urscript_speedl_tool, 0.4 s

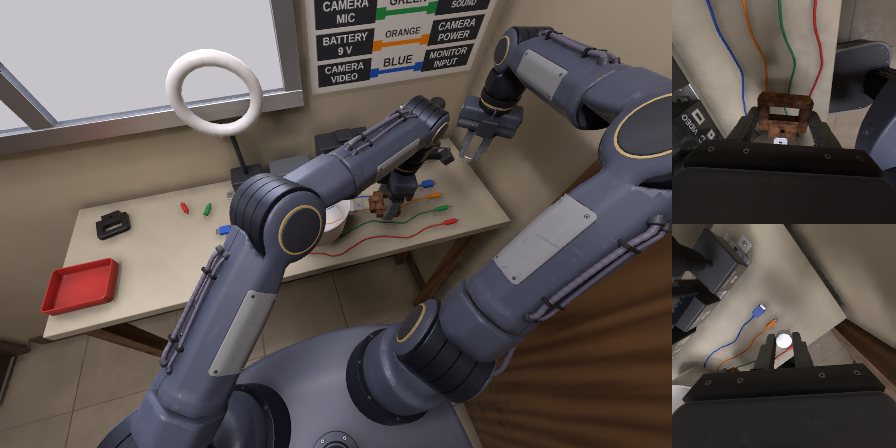R 314 456 504, 0 100 0, 93 0 -38, 23. L 118 530 416, -14 99 -1, 5 0 -100, 71. Camera 1409, 0 83 55, 100 0 0

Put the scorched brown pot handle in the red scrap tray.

speedl(in_tool([0.000, 0.000, 0.000, 0.00, 0.00, 0.00]), a=5) # right
rq_move(255) # right
speedl(in_tool([-0.103, 0.021, -0.080, -0.05, 0.00, -0.27]), a=5) # left
rq_move(114) # left
